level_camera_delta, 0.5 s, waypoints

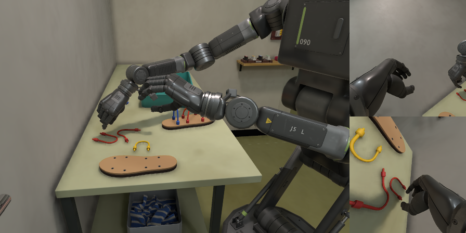R -255 404 790, -47 87 17, -33 0 -94, 16, tips 15 25 124, 15 68 125, 6 43 75, -10 40 66, -21 39 60. L -58 211 545, -82 49 29, 48 87 -13, 27, tips 15 -25 125, 21 -68 125, 4 -68 125, -12 -68 122, -28 -71 109. Base. Camera 454, 0 42 91, 100 -1 0

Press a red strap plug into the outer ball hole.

R484534501500500500499t500500500i500500500m499500500r500500499l500500500 L500500500500500500499t500500500i500500500m500500500r500500500l500500500
